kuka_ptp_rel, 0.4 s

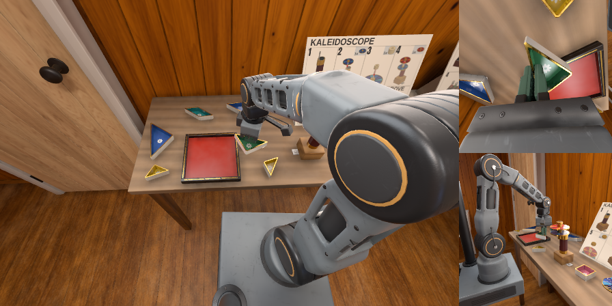R joints -18 1 123 -1 56 -54, 385 105 82, 0 -1 -100, -95 30 -1, 3. Torso joints 353. Base. Head 1 57. Camera 10 168 568, 54 1 -84, 2 -100 0

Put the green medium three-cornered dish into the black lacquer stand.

PTP_REL {A1 -8.72, A2 -2.06, A3 2.42, A4 0.22, A5 -0.21, A6 -22.45}
GRIP(0.0)
